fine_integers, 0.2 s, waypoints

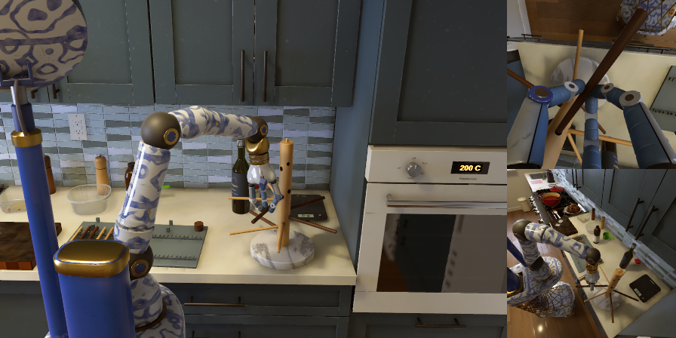R 353 -332 227, -6 -14 -99, 39 91 -16, 8, tips 0 -18 147, 4 5 145, -10 6 145. Base. Camera -969 -372 906, 92 5 -38, 6 -100 1
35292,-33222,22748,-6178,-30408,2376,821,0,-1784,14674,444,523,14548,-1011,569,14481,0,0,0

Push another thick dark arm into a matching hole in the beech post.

35704,-33355,22627,-6182,-30444,2392,0,0,-1075,14372,253,-157,14279,-964,310,14399,-11,1,-3
